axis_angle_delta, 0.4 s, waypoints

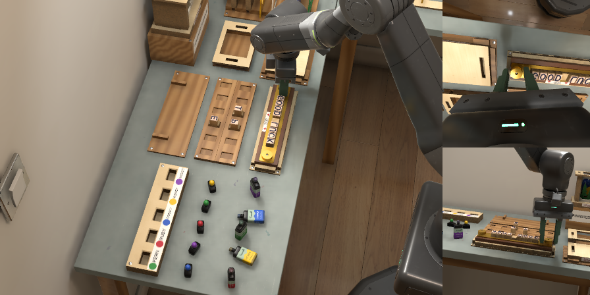R 550 -285 39, 0 0 -100, -33 94 0, 31. Camera 250 849 1432, 22 -53 -82, -93 -36 -2

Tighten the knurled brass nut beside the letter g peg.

position: 0.0 0.0 0.0; rotation: 0.00 0.00 1.00 50.7
